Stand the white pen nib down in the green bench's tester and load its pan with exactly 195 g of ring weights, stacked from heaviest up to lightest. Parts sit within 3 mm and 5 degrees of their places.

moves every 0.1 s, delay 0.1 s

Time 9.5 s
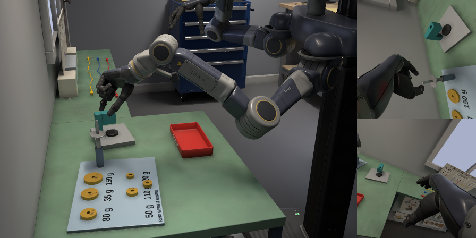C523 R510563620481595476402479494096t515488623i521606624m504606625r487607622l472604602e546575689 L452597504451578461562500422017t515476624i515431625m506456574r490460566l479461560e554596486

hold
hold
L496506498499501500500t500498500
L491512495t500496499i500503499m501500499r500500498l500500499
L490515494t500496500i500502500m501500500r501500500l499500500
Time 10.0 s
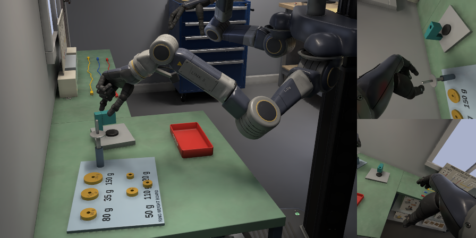C523 R510563620481595476402479494096t515488623i521606624m504606625r487607622l472604602e546575689 L452598503451578461562500421017t515476624i515431625m506456574r490460566l479461560e554596486

L491514494r500499500l500500499
L492513493t500498500i500501500m500500498r500499499l500500499
L494511494t500499500i500500501m499500501r500500501l501500500
L497506497t500497499i500503499m500500499r500500499l500500499
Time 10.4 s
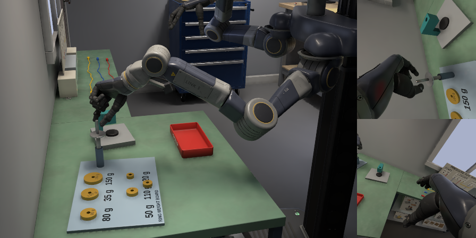C523 R510563620481595476402479494096t515488623i521606624m504606625r487607622l472604602e546575689 L447605500451578461562499421011t515471624i515433625m507456573r490459565l479461559e553599488

Lt500501500i500501500m500500502r500500501l500500501
Lt500497499i500503499m500501500r500500499
Lt500499501i500501501m500500501r500500501
Lt500497501i500503501
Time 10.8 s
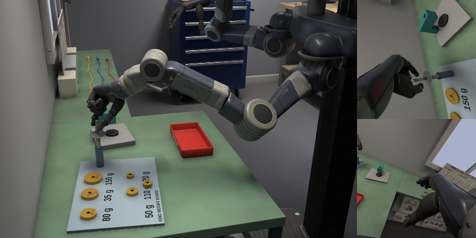C523 R510563620481595476402479494096t515488623i521606624m504606625r487607622l472604602e546575689 L446606499451578461562500421009t515470624i515435625m506457574r490460565l478461559e553599488

Li500503501
Lt500495500i501506500
Lt500494500i501507500
Lt500494500i501507500
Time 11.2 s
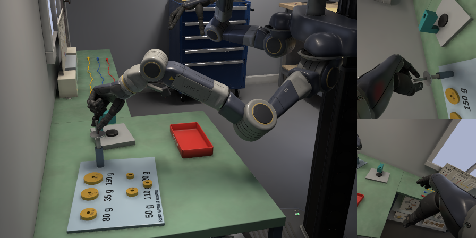C523 R510563620481595476402479494096t515488623i521606624m504606625r487607622l472604602e546575689 L446606499451578461562499421003t515466625i516439626m507456574r490460566l478461559e553599488

Lt499495500i500506500
Lt500499499i500504499
Lt500496498i500505498m500500499r500500499l501500499
Li501505498m500500497r500500497l501499498
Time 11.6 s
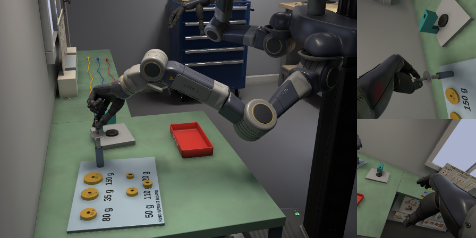C523 R510563620481595476402479494096t515488623i521606624m504606625r487607622l472604602e546575689 L446606499451578461562500421000t515464625i516444626m507456574r490460566l478461559e553599488

Lt501493498
Lt500494499i501505499m500500497r500500497l500500498
hold
hold
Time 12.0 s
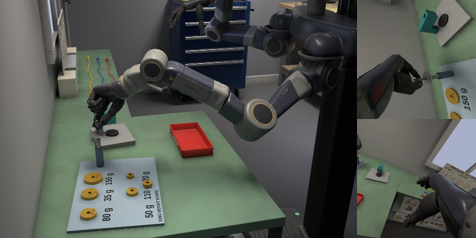C523 R510563620481595476402479494096t515488623i521606624m504606625r487607622l472604602e546575689 L446606499451578461562500421000t515463625i516444626m507456571r490460563l479460557e553599488

hold
L501492501
L501483501
L502471501
L502460500
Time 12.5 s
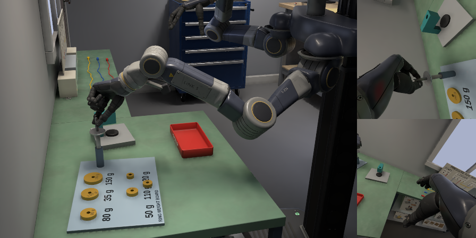C523 R510563619481595476402479494096t515488623i521606624m504606625r487607622l472604602e546575689 L446601500451578461562499421000t515463625i516444626m507456570r490460562l479461557e551595489

L501453502
L501452508500501500500e492466507
L502463524500504500500e491473509
L502478539500507500500
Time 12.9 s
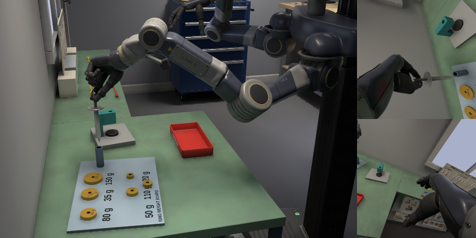C523 R510563619481595476402479494096t515488623i521606624m504606625r487607622l472604602e546575689 L446584501451578462561500421000t515463625i516444626m507456570r490460562l479461557e548584490

L502491548500509500500
L502498551500509501500
L503502552500509500500
L503502551500509500500
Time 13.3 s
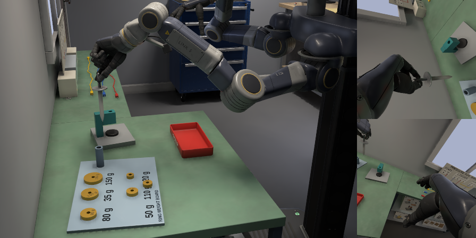C523 R510563620481595476402479494096t515488623i521606624m504606625r487607622l472604602e546575689 L446578521446578468551500414000t515463625i516444626m507456570r490460562l479461557e544582496

L503501549500509500500e490500518
L502501544500508500500e492498516
R501500500 L502500533501506500500e494499513
L502500522501504500500e495499510
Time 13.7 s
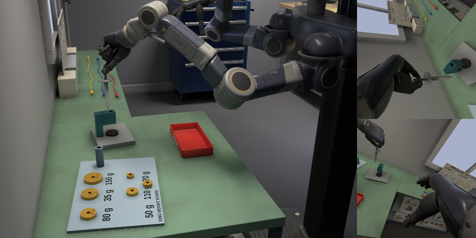C523 R510563620481595476402479494096t515488623i521606624m504606625r487607622l472604602e546575689 L447579545442578476538499407000t515463625i516444626m507456570r490460562l479461557e540582505

L501500510
L501500502
Lt502495499m500500499r500499499l500499499
hold
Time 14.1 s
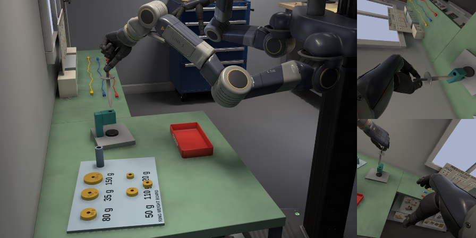C523 R510563620481595476402479494096t515488623i521606624m504606625r487607622l472604602e546575689 L447580549442578478536500407000t515463625i516444626m507456570r490460562l479461557e539582506

hold
L502499500
L502500500
L501502500501500501500
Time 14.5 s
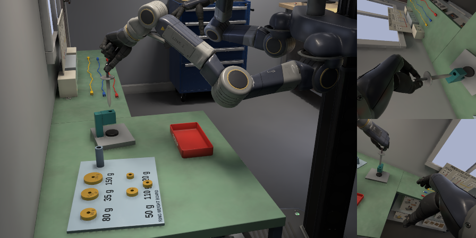C523 R510563620481595476402479494096t515488623i521606624m504606625r487607622l472604602e546575689 L447580549442578478536500407000t516463625i516444626m507456569r490459561l478460556e539582506

L501503499502500501500
L502503499502500501500
L502503500502500501500
L502503500502500501500
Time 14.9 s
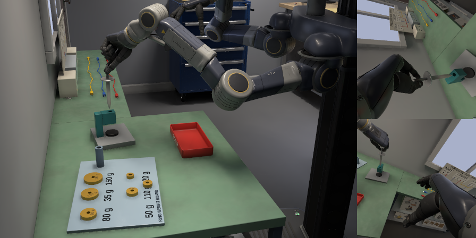C523 R510563620481595476402479494096t515488623i521606624m504606625r487607622l472604602e546575689 L447581549441578479536503407000t516463625i516444626m507456569r490459561l478460556e540584505

L502504500
L501505500501500500500
L501504500
hold
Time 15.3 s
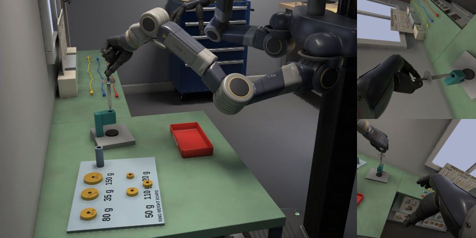C523 R510563620481595476402479494096t515488623i521606624m504606625r487607622l472604602e546575689 L447583549440578481536505407000t516463625i516444626m507456569r490459561l478460556e540587504

hold
hold
L501496500
L501492500
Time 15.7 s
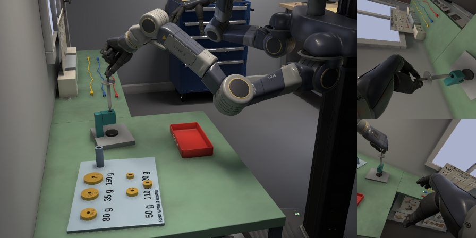C523 R510563620481595476402479494096t515488623i521606624m504606625r487607622l472604602e546575689 L447584549440578481536505407000t516463625i516444626m507456569r490459561l478460556e540587504

L502490500
L502490500
L501493500
Lt500495498i501506498
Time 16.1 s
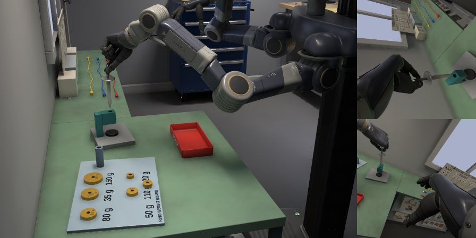C523 R510563620481595476402479494096t515488623i521606624m504606625r487607622l472604602e546575689 L447580549440578481536505407000t516463625i516444626m507456569r490459561l478460556e540585505

hold
hold
L501501500
L501503500499500500500
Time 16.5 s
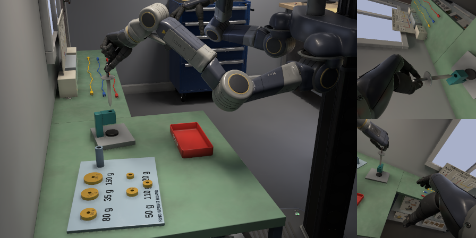C523 R510563620481595476402479494096t515488623i521606624m504606625r487607622l472604602e546575689 L447580549440578481536505407000t515463625i516444626m507456569r490459561l478460556e540584505

L501503500
L502503500499501499500
L502503500
L501503500499500500500
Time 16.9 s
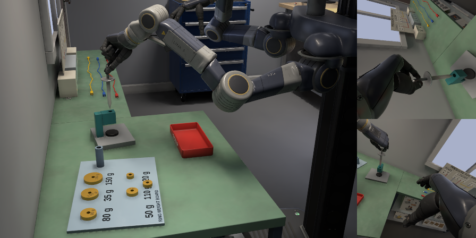C523 R510563620481595476402479494096t515488623i521606624m504606625r487607622l472604602e546575689 L447582549441578481535503406000t515463625i516444626m507456569r490459561l478460556e540585505

L501505500
L501505500
L501503500
hold
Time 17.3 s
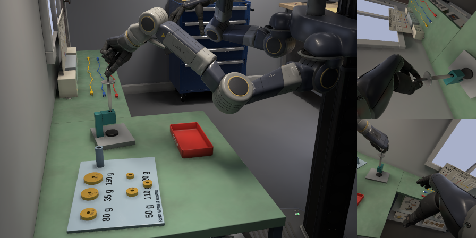C523 R510563620481595476402479494096t515488623i521606624m504606625r487607622l472604602e546575689 L447584549441578480535503406000t515463625i516444626m507456569r490459561l478460556e540586505

hold
hold
L501504499
L501510499501500500500
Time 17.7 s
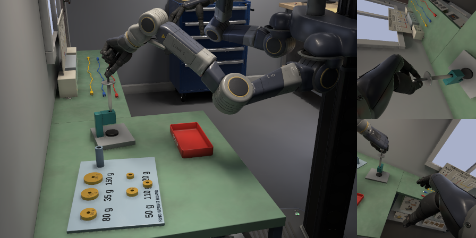C523 R510563620481595476402479494096t515488623i521606624m504606625r487607622l472604602e546575689 L447584549441578480535503406000t515463625i516444626m507456569r490459561l478460556e540586505

L501514499502500500500
L501517499
L502522500
L502526500
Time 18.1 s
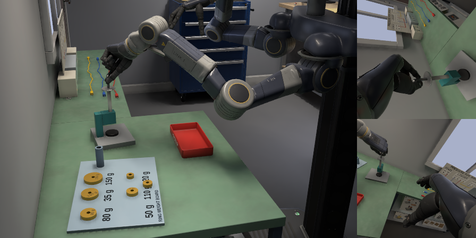C523 R510563620481595476402479494096t515488623i521606624m504606625r487607622l472604602e546575689 L447592549441578481535504407000t515463625i516444626m507456569r490459561l478460556e541593504

L501524500e505515497
L501519500e504510497
L502510500
hold
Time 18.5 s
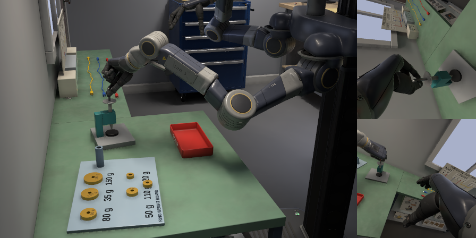C523 R510563620481595476402479494096t515488623i521606624m504606625r487607622l472604602e546575689 L447601549441578481535504406000t515463625i516444626m507456569r490459561l478460556e543598502

hold
L501500500t500496499i500504499
Lt500499500i500501500
L501499500t500501500i500499500
Lt500502500i500498500
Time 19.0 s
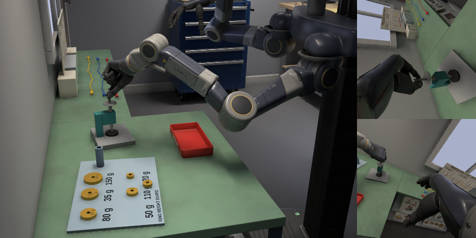C523 R510563620481595476402479494096t515488623i521606624m504606625r487607622l472604602e546575689 L447602549441578481535504407000t515463625i516444626m507456569r490459561l478460556e543598502

Lt501503500i500497500
Lt501505500i500496500
Lt500507500i499492499m500500502r500500502l500500502
Lr500501503
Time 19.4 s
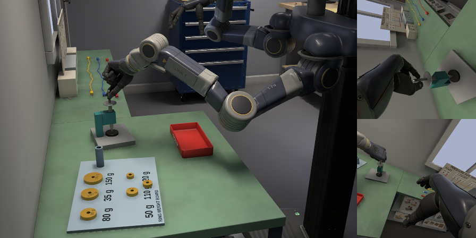C523 R510563620481595476402479494096t515488623i521606624m504606625r487607622l472604602e546575689 L447602549441578481535504407003t516467625i516441626m507456569r490459561l478460556e543598502

Lm500500502
Lm500500502r500500502l500500501
Lm500500502r500500502
Ll500500501
L501498500i500501500m499500502
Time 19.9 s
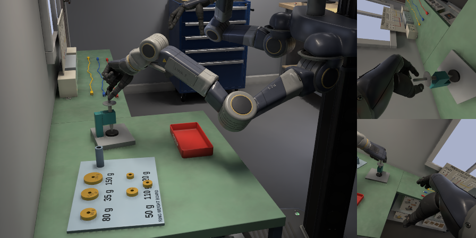C523 R510563620481595476402479494096t515488623i521606624m504606625r487607622l472604602e546575689 L447602549441578481535504407012t515472625i515434625m507456573r490460566l478460558e543598502

L501491500l501501501
L501483499l501501501
L501475492500498500500
L501474484500496500500t500504500i500496500
